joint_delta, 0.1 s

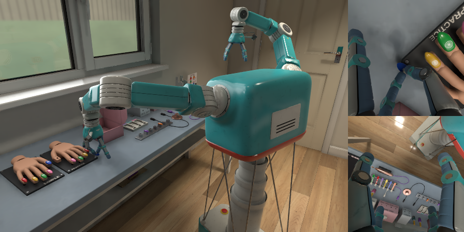R joints 126 68 -68 109 133 -106 -12, 328 -186 372, 0 0 -100, 0 100 0, 126, tips 0 -73 123, 72 0 123, 0 72 123, -72 0 123. L joints 54 104 -71 96 104 -66 -67, 374 595 30, 0 0 -100, -33 94 0, 3, tips 0 6 123, 86 0 117, 0 -10 124, -80 0 120. Torso joints 303. Base. Camera -557 834 560, 76 -53 -37, -57 -82 0

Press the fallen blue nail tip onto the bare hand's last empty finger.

L498500499496502502495497t500494497i500500500m500511494r500500500
